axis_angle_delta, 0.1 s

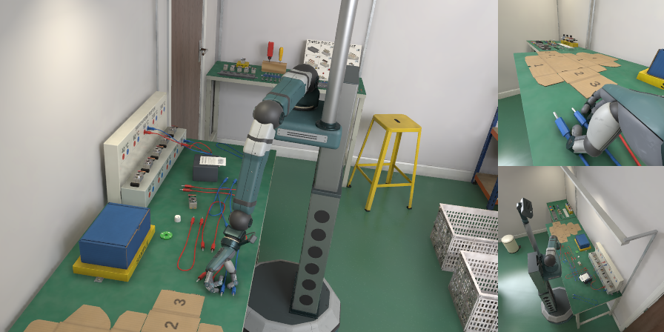R 172 659 797, -37 45 -81, 77 63 0, 16, tips 17 25 106, 17 69 107, 6 43 74. Base. Camera -49 1718 1824, 15 -87 -47, -97 -21 8

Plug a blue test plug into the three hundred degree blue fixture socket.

position: 0.1 0.0 -0.3; rotation: 0.35 -0.82 -0.44 0.2; gripper: 1.6; thumb: 0.0 0.0 0.0; index: -0.1 -0.1 0.1; middle: 0.0 0.0 0.0
base: 0.0 0.0 0.0
